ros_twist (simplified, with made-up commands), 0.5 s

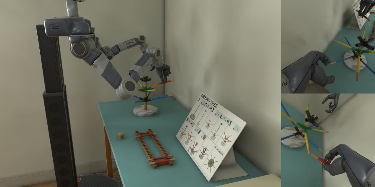R 550 -10 283, 26 -10 -96, 42 91 2, 5, tips 15 36 124, 24 56 126, 6 56 125, -10 42 56, -22 42 51. L 523 395 279, -31 -19 -93, -86 48 19, 43, tips 15 -18 125, 24 -76 125, 6 -76 125, -10 -40 66, -21 -39 60. Base. Camera 158 -1484 718, 15 94 -32, 99 -17 -3

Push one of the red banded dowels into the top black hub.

right_twist: {linear: {x: 0.036, y: 0.210, z: 0.035}, angular: {x: -0.07, y: -0.12, z: -0.26}}
right_gripper: {position: 0.000}
right_thumb: {thumb_x: 0.002, thumb_y: 0.000, thumb_z: 0.001}
right_index: {index_x: 0.000, index_y: 0.000, index_z: 0.000}
right_middle: {middle_x: 0.000, middle_y: 0.000, middle_z: 0.000}
right_ring: {ring_x: 0.000, ring_y: 0.000, ring_z: 0.000}
right_little: {little_x: 0.000, little_y: 0.000, little_z: 0.000}
left_twist: {linear: {x: 0.000, y: 0.001, z: 0.000}, angular: {x: 0.00, y: 0.00, z: 0.00}}
left_gripper: {position: 0.043}
left_thumb: {thumb_x: 0.000, thumb_y: 0.000, thumb_z: 0.000}
left_index: {index_x: 0.000, index_y: 0.000, index_z: 0.000}
left_middle: {middle_x: 0.000, middle_y: 0.000, middle_z: 0.000}
left_ring: {ring_x: 0.000, ring_y: 0.000, ring_z: 0.000}
left_little: {little_x: 0.000, little_y: 0.000, little_z: 0.000}
cmd_vel: {linear: {x: 0.000, y: 0.000}, angular: {z: 0.000}}
